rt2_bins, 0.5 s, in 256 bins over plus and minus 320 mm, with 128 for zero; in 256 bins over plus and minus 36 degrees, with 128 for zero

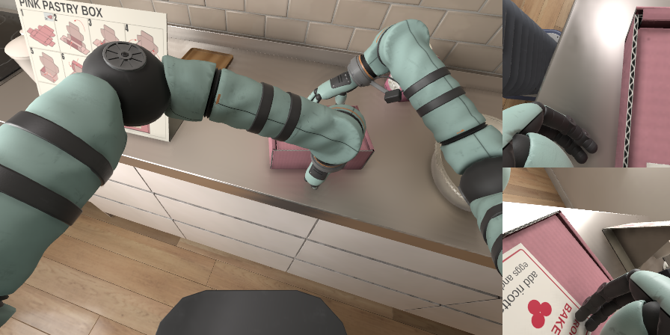R 567 -177 89, 11 0 -99, 4 100 0, 32, tips 9 16 105, 18 60 105, 3 62 105. L 437 -169 42, 62 -49 -62, 49 -38 79, 31, tips 11 -18 104, 18 -61 105, 4 -62 105. Base. Head 0 49. Camera 124 -1 489, 57 0 -82, 0 -100 0

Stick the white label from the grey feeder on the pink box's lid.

0 110 127 127 128 128 128 154 129 129 128 128 128 128 128 128 128 128 128 128 128 128 128 154 128 128 128 128 128 128 128 128 128 128 128 128 128 128
